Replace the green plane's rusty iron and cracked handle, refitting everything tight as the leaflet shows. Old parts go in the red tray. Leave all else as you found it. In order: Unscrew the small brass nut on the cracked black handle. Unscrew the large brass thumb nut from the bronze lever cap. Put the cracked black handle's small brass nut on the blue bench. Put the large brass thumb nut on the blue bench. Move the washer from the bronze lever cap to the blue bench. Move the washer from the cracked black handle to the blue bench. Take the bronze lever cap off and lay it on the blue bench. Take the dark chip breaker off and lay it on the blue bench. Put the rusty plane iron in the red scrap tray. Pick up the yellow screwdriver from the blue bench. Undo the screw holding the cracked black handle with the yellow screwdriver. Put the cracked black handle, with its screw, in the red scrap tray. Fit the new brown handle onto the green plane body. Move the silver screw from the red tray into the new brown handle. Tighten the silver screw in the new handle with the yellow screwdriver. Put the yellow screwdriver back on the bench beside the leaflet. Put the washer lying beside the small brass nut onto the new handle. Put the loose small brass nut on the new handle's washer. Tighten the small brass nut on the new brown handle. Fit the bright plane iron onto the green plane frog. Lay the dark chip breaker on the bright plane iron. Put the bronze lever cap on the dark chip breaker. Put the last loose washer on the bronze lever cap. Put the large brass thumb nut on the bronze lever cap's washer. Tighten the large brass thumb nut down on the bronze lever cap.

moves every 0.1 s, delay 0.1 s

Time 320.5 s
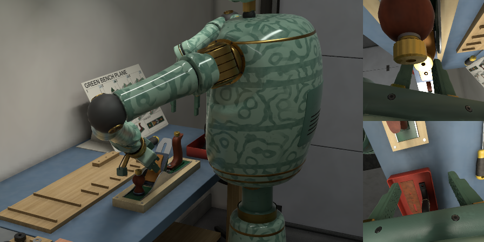C517 R504641718500600500411500545080e559564767 L478666651533570563432472568030e466590549

hold
L502504498507517519500
L502504498511528529510
L502504498503509511508
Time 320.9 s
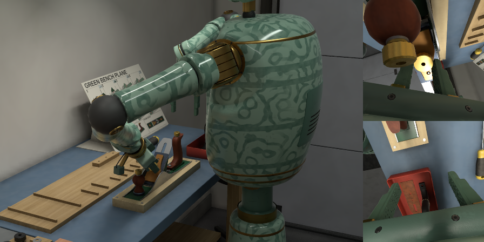C517 R504641719500600500411500545080e559564767 L478666651533570563447459574030e466591548

L502504498490480485500
L502504498483464471500
L502504499482461467500e486497523
L502505499482461467500e485496526
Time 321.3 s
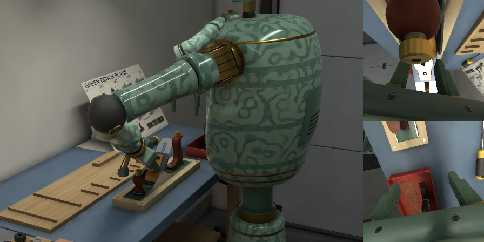C517 R504641718500600500411500545080e559564767 L478666651533570563420485559038e466590548

L502505499481461468500e486496525
L503504498481461468500e487496524
L504503498483467472462e486494526
L502504498495495498500e492506518
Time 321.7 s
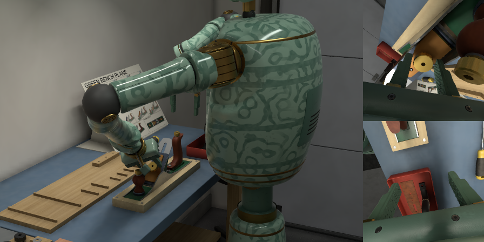C517 R504641718500600500411500545080e559564767 L478666651534570563409542501038e463585552

L502504499509525527500e500520508
L501505499516540541500e504527503
L501505499518543543500
L502504499518543543500
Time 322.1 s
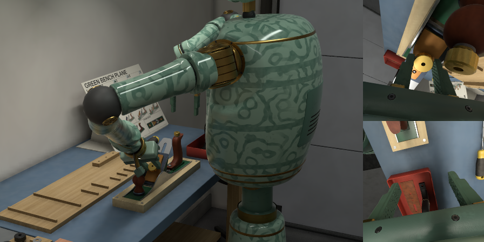C517 R504641718500600500411499545080e559564767 L478666651534571562407516533031e463586552

L502504499518542542500
L502504499518541541500
L502504499516536536510
L502504498504509511507
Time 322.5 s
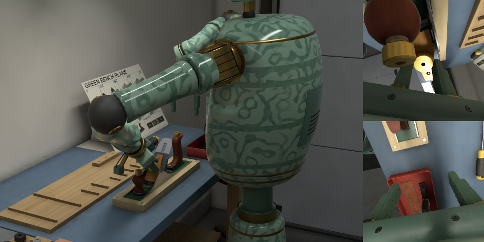C517 R504641718500600500411500545080e559564767 L478666651533571562448459575030e466591549

L503504498490479484500
L502504498483463470500
L502504499482461468500e486497523
L502504498482461468500e486496524
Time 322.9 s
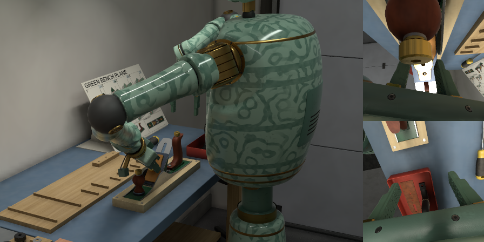C517 R504641718500600500411500545080e559564767 L478666651533570563420486558037e466590549

L502504498481462468500e486495525
L503504498481462468500e486495526
L504504499483467472462e485494528
L503504499496494498500e493507518
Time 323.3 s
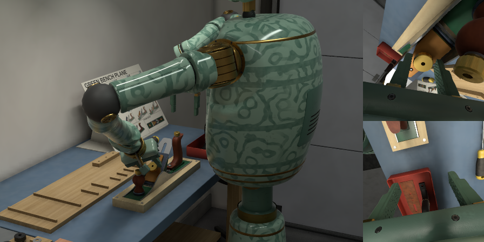C517 R504641718500600500411500545080e559564767 L478666651534570563409542502037e463585552

L502504499509524526500e500520509
L502505499516540541500e504527503
L502505499518543544500
L502505499518543543500
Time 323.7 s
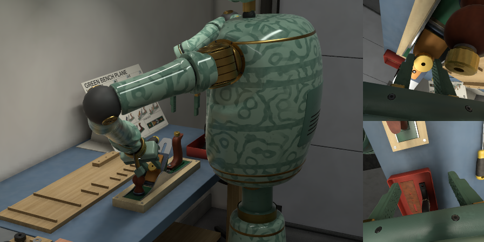C517 R504641718500600500411500545080e559564767 L478666651533570563407515533031e463586552

L502504498517542542500
L502504498517542541500
L502504498515536536510
L502504498504509511507
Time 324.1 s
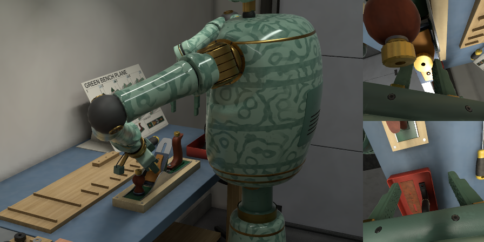C517 R504641719500600500411500545080e559564767 L478666651533571562447459575030e466591549

L502504498491479485500
L502504498483463470500
L502504498482460467500
L503504499482461467500e486496524
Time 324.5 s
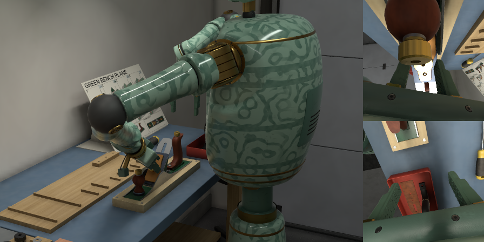C517 R504641718500600500411500545080e559564767 L478666651533571563420485559037e466590549

L503504499482461468500e485494526
L502504499481461468500e485494527
L503504499483467472462e485493527
L503504498495495498500e492505518
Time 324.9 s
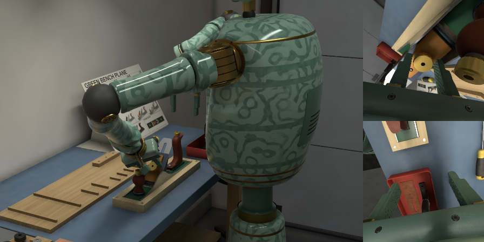C517 R504641718500600500411500545080e559564767 L478666651533570563409542501037e463585552

L502504498509524526500e500519508
L502504498516540541500e505528503
L501504498518543544500
L502504498517543543500
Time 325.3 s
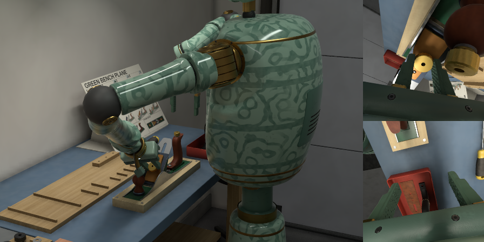C517 R504641718500600500411500545080e559564767 L478666651533571563407515533029e463586552

L502504498516538539500
L502504498510524525500
L502504498504510512500
hold
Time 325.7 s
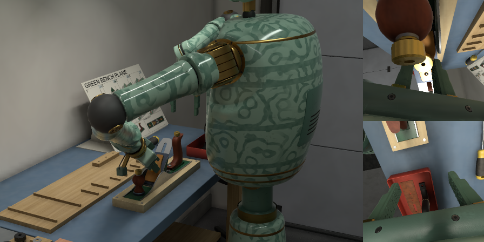C517 R504641719500600500411500545080e559564767 L478666651533571562432472568029e466590549

hold
L502504498507518519500
L502504498512529529510
L502504498503509512509
